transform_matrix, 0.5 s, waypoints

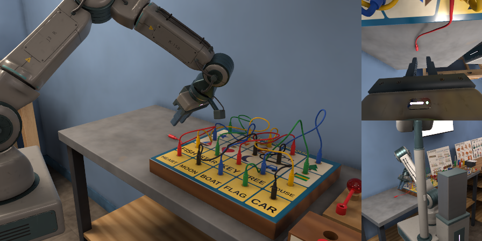R 550 11 899, -18 61 -77, -96 -28 0, 24. Base. Camera 96 -759 1222, 48 81 -34, 86 -51 0
matrix: 0.216 -0.960 -0.179 0.550 -0.739 -0.280 0.612 0.011 -0.638 0.000 -0.770 0.899; gripper: 0.024
base: 0.000 0.000 0.000

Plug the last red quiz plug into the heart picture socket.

matrix: 0.167 -0.971 -0.173 0.562 -0.670 -0.241 0.703 0.025 -0.724 -0.002 -0.690 0.873
